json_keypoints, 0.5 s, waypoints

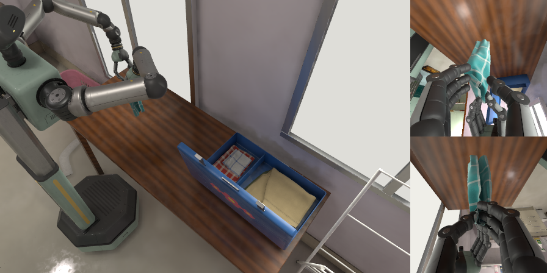R 484 -80 303, -2 50 -87, -100 -2 1, 0, tips 0 -10 146, 23 6 145, 0 7 149, -23 5 145. L 507 2 288, -26 -48 -84, 87 -49 1, 30, tips 0 24 145, 23 -23 146, 0 -23 147, -23 -23 147. Base. Camera -194 -1165 1452, 46 39 -80, 64 -76 0
{"right": {"points": [485.9, -140.2, 407.6, 494.1, -80.3, 303.4, 474.1, -80.7, 303.5], "thumb": [0.0, -10.3, 146.4], "index": [23.0, 6.3, 145.2], "middle": [0.0, 6.8, 148.5], "ring": [-23.0, 4.5, 144.5]}, "left": {"points": [538.9, 60.2, 388.1, 529.0, -9.7, 287.9, 485.9, 14.6, 287.4], "thumb": [0.0, 24.3, 145.1], "index": [23.0, -22.9, 146.5], "middle": [0.0, -22.9, 146.9], "ring": [-23.0, -23.1, 146.7]}, "base": [0.0, 0.0, 0.000]}

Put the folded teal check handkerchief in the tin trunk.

{"right": {"points": [485.7, -140.4, 407.7, 493.9, -80.5, 303.5, 473.9, -80.9, 303.6], "thumb": [0.0, 6.5, 138.3], "index": [23.0, 7.1, 145.7], "middle": [0.0, -19.0, 134.6], "ring": [-23.0, 4.6, 144.7]}, "left": {"points": [523.5, 26.5, 391.2, 507.9, -36.9, 287.5, 468.2, -6.7, 287.0], "thumb": [0.0, 24.5, 145.1], "index": [23.0, -22.6, 146.4], "middle": [0.0, -23.2, 147.0], "ring": [-23.0, -22.6, 146.6]}, "base": [0.0, -0.2, 0.000]}
